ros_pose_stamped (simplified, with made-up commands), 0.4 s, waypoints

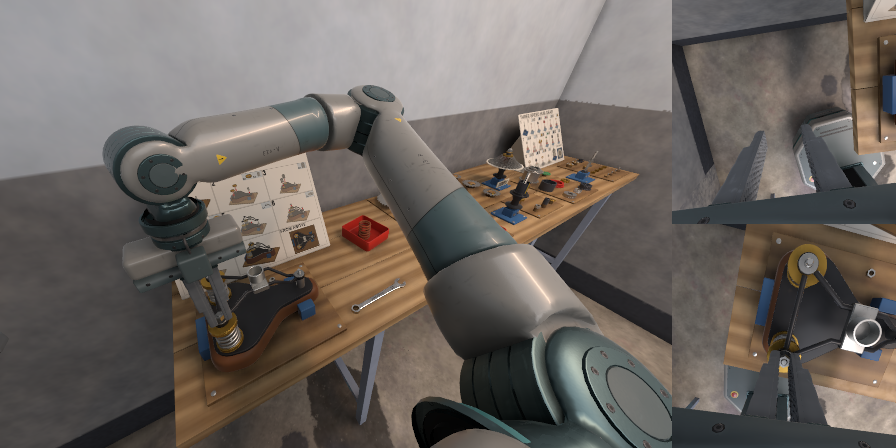R 437 -52 135, 0 0 -100, -5 -100 0, 12. L 534 218 184, 0 0 -100, -14 -99 0, 44. Base. Head -38 35. Camera 124 -54 488, 64 -51 -57, -62 -79 0
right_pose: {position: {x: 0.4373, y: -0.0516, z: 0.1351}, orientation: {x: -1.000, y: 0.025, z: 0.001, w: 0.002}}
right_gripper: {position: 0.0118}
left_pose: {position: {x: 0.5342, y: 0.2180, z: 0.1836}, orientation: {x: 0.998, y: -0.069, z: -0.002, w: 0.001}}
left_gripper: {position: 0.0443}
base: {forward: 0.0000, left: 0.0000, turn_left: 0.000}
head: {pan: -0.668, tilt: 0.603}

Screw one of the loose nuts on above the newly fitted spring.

right_pose: {position: {x: 0.4384, y: -0.0527, z: 0.1359}, orientation: {x: -0.839, y: 0.545, z: 0.000, w: 0.000}}
right_gripper: {position: 0.0000}
left_pose: {position: {x: 0.5342, y: 0.2174, z: 0.1835}, orientation: {x: 0.998, y: -0.069, z: -0.002, w: 0.000}}
base: {forward: 0.0001, left: 0.0002, turn_left: 0.000}
head: {pan: -0.667, tilt: 0.603}
